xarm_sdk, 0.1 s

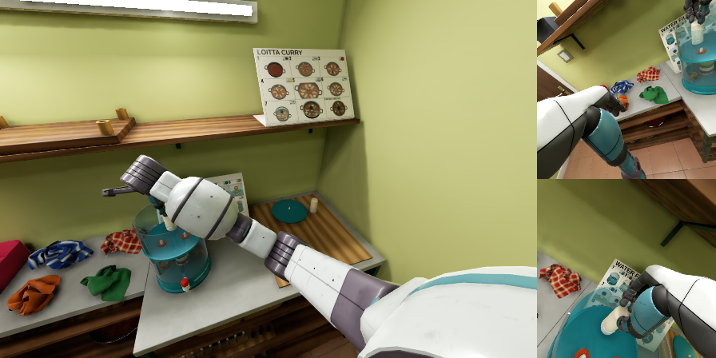R 793 -41 301, 10 -3 -99, 95 -28 10, 19, tips 24 38 153, 34 78 155, 9 75 154. L 550 372 287, 0 0 -100, -100 0 0, 119, tips 21 13 152, 30 -130 154, 6 -130 154. Base. Head -33 31. Camera 118 -49 761, 72 -47 -52, -55 -84 0
right.set_servo_cartesian([792.9, -41.4, 300.6, 174.1, 0.1, 73.7])
right.set_gripper_position(134)
right.move_thumb(23.9, 37.6, 153.3)
right.move_index(33.8, 78.2, 154.9)
right.move_middle(8.6, 75.5, 153.8)
left.set_servo_cartesian([550.3, 371.7, 286.5, 180.0, -0.1, -89.9])
left.set_gripper_position(850)
left.move_thumb(21.4, 13.5, 151.9)
left.move_index(29.9, -129.6, 153.6)
left.move_middle(5.7, -130.1, 154.5)
base.move(0.0, 0.0, 0.0)
head.move(-33.1, 31.1)

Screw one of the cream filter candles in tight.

right.set_servo_cartesian([793.0, -41.2, 311.6, 174.0, -0.4, 75.7])
right.set_gripper_position(89)
right.move_thumb(26.7, 42.2, 151.7)
right.move_index(32.9, 77.5, 155.0)
right.move_middle(8.6, 73.5, 152.8)
left.set_servo_cartesian([550.1, 371.7, 286.3, 179.9, 0.0, -89.9])
base.move(0.1, 0.0, 0.0)
